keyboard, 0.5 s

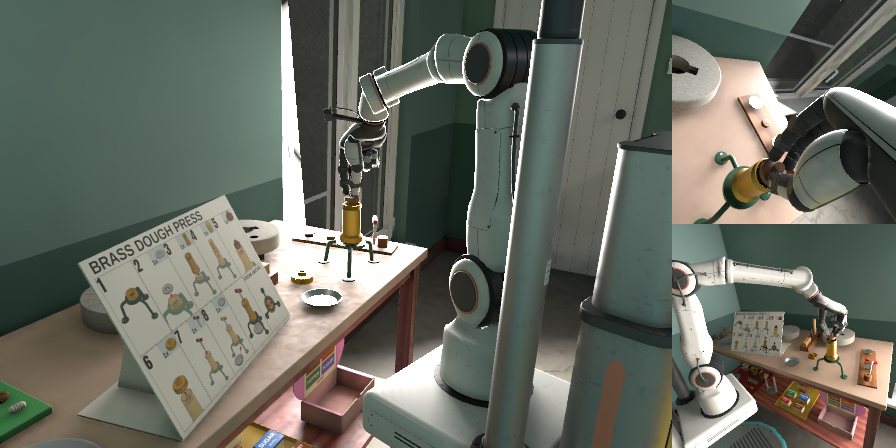R 49 328 1355, 0 100 0, -21 0 98, 11, tips 20 50 176, 34 83 179, 9 81 176, -15 60 80, -31 59 72. Base. Camera 548, 1 30 95, 100 -2 0

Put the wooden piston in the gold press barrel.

> f11 x11
